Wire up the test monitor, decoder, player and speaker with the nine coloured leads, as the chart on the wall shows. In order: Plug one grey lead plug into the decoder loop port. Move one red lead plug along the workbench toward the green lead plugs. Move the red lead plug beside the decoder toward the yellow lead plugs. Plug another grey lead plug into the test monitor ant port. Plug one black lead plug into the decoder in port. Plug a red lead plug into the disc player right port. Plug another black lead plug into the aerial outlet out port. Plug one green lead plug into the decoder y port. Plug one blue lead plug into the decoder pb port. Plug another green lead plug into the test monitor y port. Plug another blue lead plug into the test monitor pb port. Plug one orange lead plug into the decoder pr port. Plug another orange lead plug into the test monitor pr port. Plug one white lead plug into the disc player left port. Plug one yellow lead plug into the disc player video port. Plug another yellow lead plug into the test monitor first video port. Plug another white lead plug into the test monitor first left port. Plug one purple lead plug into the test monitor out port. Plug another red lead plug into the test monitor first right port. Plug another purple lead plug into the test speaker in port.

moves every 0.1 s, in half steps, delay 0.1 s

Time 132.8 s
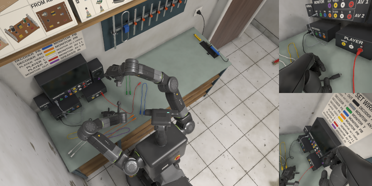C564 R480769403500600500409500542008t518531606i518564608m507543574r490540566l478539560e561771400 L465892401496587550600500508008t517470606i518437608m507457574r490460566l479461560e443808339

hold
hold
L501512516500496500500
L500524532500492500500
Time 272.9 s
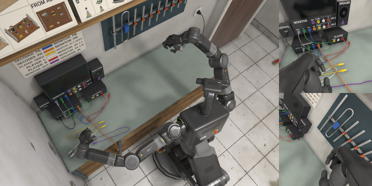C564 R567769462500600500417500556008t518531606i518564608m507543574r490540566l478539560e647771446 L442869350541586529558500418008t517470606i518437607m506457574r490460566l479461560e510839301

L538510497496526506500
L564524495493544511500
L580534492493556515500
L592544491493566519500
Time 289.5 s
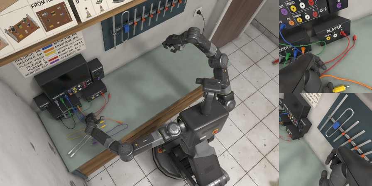C564 R566769462500600500417500556008t518531606i518564608m507543574r490540566l478539560e646772446 L442896389528594521558500419032t516485621i515419624m506457569r490460562l479461557e502833314

L522452504502512496500t499506501r500500502l500500501
L528436504504514496500r500500502
L532432504504516494500t500501500r500500502
L522452502
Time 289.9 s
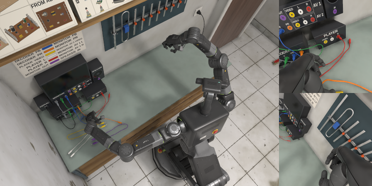C564 R566769462500600500417500556008t518531606i518564608m507543574r490540566l478539560e647772446 L445889389531593520553500415048t515496624i515411624m506456574r490460565l478461559e503833312

hold
hold
hold
hold
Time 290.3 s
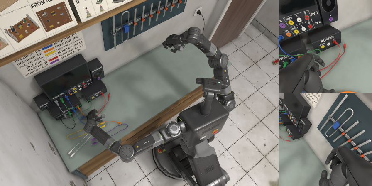C564 R567769462500600500417500556008t518531606i518564608m507543574r490540566l478539560e646772446 L448883390534592519549500413048t515496623i515411624m506456574r490460566l478461559e503832312

hold
hold
hold
hold
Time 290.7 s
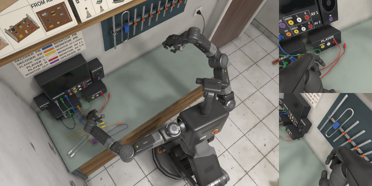C564 R567769462500600500417500556008t518531606i518564608m507543574r490540566l478539560e646772446 L448883390534592519549500413048t515496623i515411624m506456574r490460566l478461559e503832312

hold
L506496498500502500500
L522494494502506498500t500496495i500506490
L543494489504510496500t501491488i501512484
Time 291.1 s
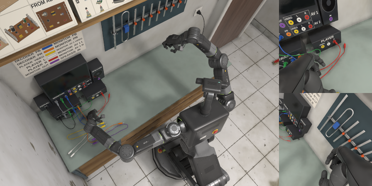C564 R567769462500600500417500556008t518531606i518564608m507543574r490540566l478539560e646772446 L448883390534592519549500413048t515496623i515411624m506456574r490460566l478461559e503832312

L569492481504516494500t501489484i501511486
L590494475503524492500t501489488i501510493
L606500470503528490500t501489494i501510498
L608510468503528490500t501490498i501511500e535514451
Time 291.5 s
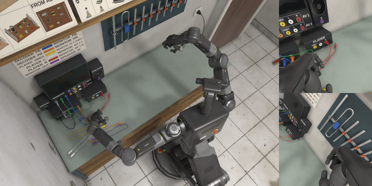C564 R567769462500600500417500556008t518531606i518564608m507543574r490540566l478539560e647772446 L460883386539590517540500408029t516484608i516425608m506456574r490460566l478461559e507833305

L596526471503524490500t501490499i501505500
L578538476503520492500i501504500
L551544484502514494500i500501500
L527540490502508496500t499505500i500505499m500500499r500500499
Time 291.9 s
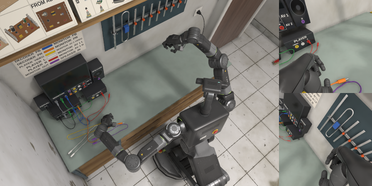C564 R567769462500600500417500556008t518531606i518564608m507543574r490540566l478539560e646772446 L478887381547587512524500403012t517472606i518434608m506456574r490460566l478461559e513835297

L510526495t500503500i500501500m499500500r500499500
Lt500499500r500500501
Lt501495499i501503499m500500499r500500499l500500499
Lt500499500i499500500m500500501r500501500l501500500
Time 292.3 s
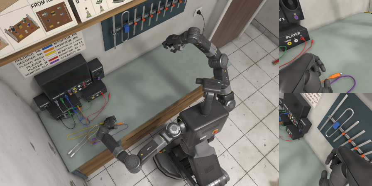C564 R566769462500600500417500556008t518531606i518564608m507543574r490540566l478539560e646772446 L481893380549586511521501402012t517473606i518437608m506456574r490459566l478461559e513835296

Lt500499500i500501500m500500501
L512504501t500499501i500498501m500500501r500500501l500500501
L527516506498502500500i500499500
L537526507t500499500
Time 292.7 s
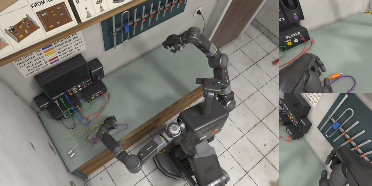C564 R567769462500600500417500556008t518531606i518564608m507543574r490540566l478539560e646772446 L483894380549586511521501402009t517470607i518437608m506457574r490460566l479461559e513835296

L533530506
L522528502500500502500
L512524501
L506516502
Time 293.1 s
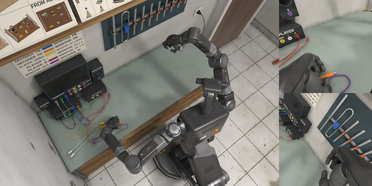C564 R567769462500600500417500556008t518531606i518564608m507543574r490540566l478539560e646772446 L487899381549587510520500402008t518469606i518436608m506457574r490460566l478461560e514835296

L504508500
hold
hold
Lt499496501i500505500
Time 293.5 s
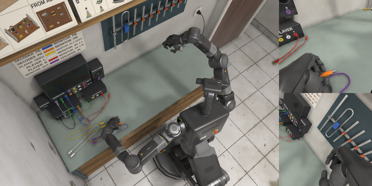C564 R567769462500600500417500556008t518531606i518564608m507543574r490540566l478539560e646772446 L488901381549587510520500402008t518469605i518436608m506457574r490460566l478461560e513835296

hold
Lt499500501i500505500
Lt499503501i500505500
Li500505500
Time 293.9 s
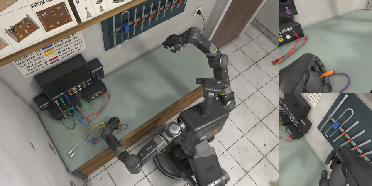C564 R567769462500600500417500556008t518531606i518564608m507543574r490540566l478539560e646772446 L488901381549587510520500402003t518467605i518441608m506457574r490460566l478461560e514835296

Li500505500
Lt499499501i500502499r500500499
Lt500494499i501505497m500500497r500500497l501499498
Lt501490497i502508495
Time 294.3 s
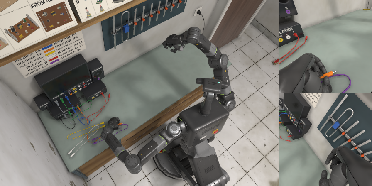C564 R567769462500600500417500556008t518531606i518564608m507543574r490540566l478539560e646772446 L488901381549587510520500402002t518468605i519444608m506457574r490460566l478461560e513835296

Lt500491497i502509495m500500497r500500497l501499497
L502498500t500491497m500500497r500500497
L500492500m500500497r500500497l500500498
L498484502t500491496i501510494m500500497r500500497l500500498
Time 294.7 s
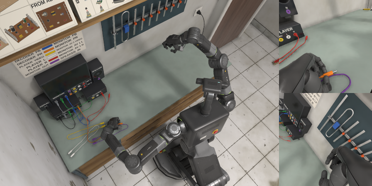C564 R567769462500600500417500556008t518531606i518564608m507543574r490540566l478539560e646772446 L488901381549587510520500402000t519466606i520444608m506457570r490460562l479460556e514835296

L494474502m500500497r500500497l500500498
L492464501t500493497i501508496m500500497l500499498
L490456499t500496499i501505498m500500497r500499497l500499498
L490458499l500499498
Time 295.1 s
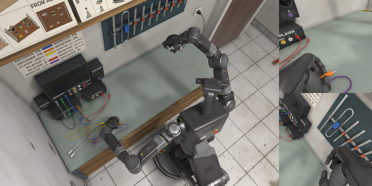C564 R567769462500600500417500556008t518531606i518564608m507543574r490540566l478539560e646772446 L486895381549587510520500402000t517466606i519445609m506456565r490460558l478459553e514835296

L492464501i501505497m500499498l500499498e498506502
L496476500t501496498r500498499
L500486500
hold
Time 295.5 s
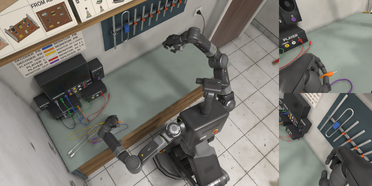C564 R567769462500600500417500556008t518531606i518564608m507543574r490540566l478539560e646772446 L485891381549587510520500402001t517466606i519445609m506456564r490458557l478458551e514836295

L502496500
hold
L500494500
L492478507500498500500
L481460515502492500500
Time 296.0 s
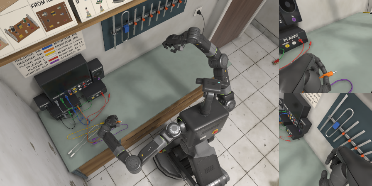C564 R567769462500600500417500556008t518531606i518564608m507543574r490540566l478539560e646772446 L484890381549587510520500402001t518466606i519445609m506455563r490457557l478458551e514836296

L460444535502478502500
L444438550504464502500
L429440565506452504500
L417444570508444503500
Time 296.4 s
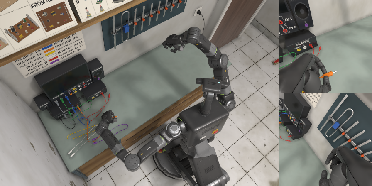C564 R567769462500600500417500556008t518531606i518564608m507543574r490540566l478539560e646772446 L475880389546587519536502407001t518466606i519445609m506455563r490457557l478458551e512834298

L411452569506440506500t500494498i501506497
L407458565506436506500t500493497i501507496
L402462559507434508500t501492496i502508495
L400464552507430508500i502509495r499499499
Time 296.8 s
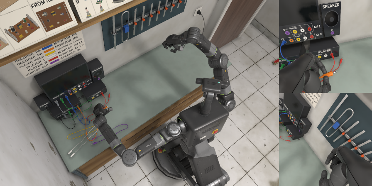C564 R567769462500600500417500556008t518531606i518564608m507543574r490540566l478539560e646772446 L454871405529587541573507433001t517466606i519445609m506455563r490457557l478458551e506832306

L401466541505430510500t501491495i502510494m500499499
L404470535505430510500t501490495
L408472525503432512500
L411474519503432512500
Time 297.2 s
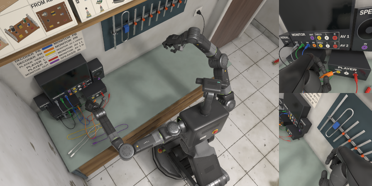C564 R567769462500600500417500556008t518531606i518564608m507543574r490540566l478539560e646772446 L437866412507586551594512467001t518466606i519445609m506455563r490457556l478458551e502831313

L413476510501430512500
L418478506501430512500e473494574
L426482501499432512500e478488578
L436484499497438510500e482490582
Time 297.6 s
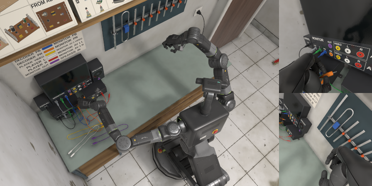C564 R566769462500600500417500556008t518531606i518564608m507543574r490540566l478539560e646772446 L419862414478585548598519511001t518466606i519445609m506455562r490457556l478458551e497831325

L448492498497446508500
L458500499496456506500
L464508503496462506500
L467514508496466506500
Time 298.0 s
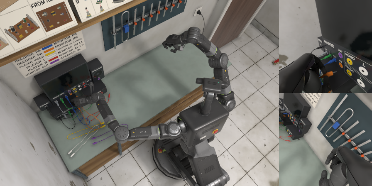C564 R567769462500600500417500556008t518531606i518564608m507543574r490540566l478539560e647771446 L407861414460584536588523542001t518466606i519445609m506455562r490457556l478458551e495830340

L471520516496474504500t501491496i502509495
L477522520498484502500t501490495i502510494
L489514513
Lt501492496i501509495
